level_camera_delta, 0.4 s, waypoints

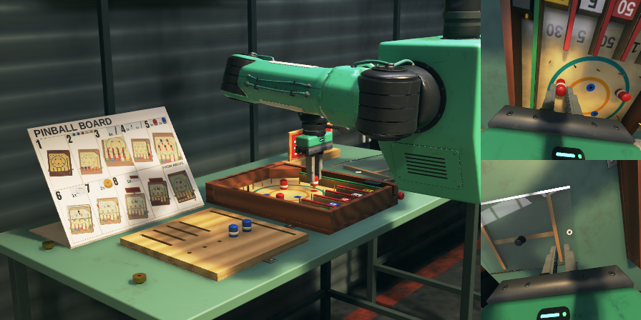R 380 420 2005, 0 100 0, -82 0 -58, 14. L 195 476 1767, 0 100 0, -68 0 -73, 20. Base. Camera 519, -1 23 97, 100 2 0

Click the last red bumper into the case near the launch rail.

R500500500500500499500 L501504500501500501480 B500500500
